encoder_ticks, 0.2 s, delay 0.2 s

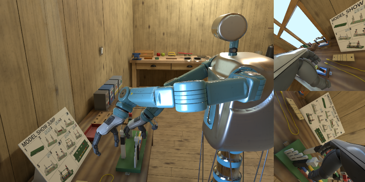R joints 68 -12 -85 65 22 -95 69, 503 64 164, -1 -32 -95, 100 -1 -1, 70, tips 15 4 124, 21 89 125, 4 89 126. L joints 102 44 -110 90 57 -78 98, 581 331 260, 0 1 -100, -70 -71 0, 70, tips 15 -5 125, 21 -89 126, 4 -89 126. Torso joints 366. Base. Camera 358 1035 725, 13 -94 -30, -99 -14 -1
2822,1916,1080,2789,2302,972,2835,70,15,4,124,21,89,125,4,89,126,3205,2554,799,3071,2697,1161,3166,70,15,-5,125,21,-89,126,4,-89,126,366,0,0,2048

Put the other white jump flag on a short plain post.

2935,2062,1101,3015,2444,938,2894,70,15,4,124,21,89,125,4,90,125,3205,2555,799,3072,2697,1160,3166,69,15,-5,125,21,-90,126,4,-90,126,366,0,0,2048
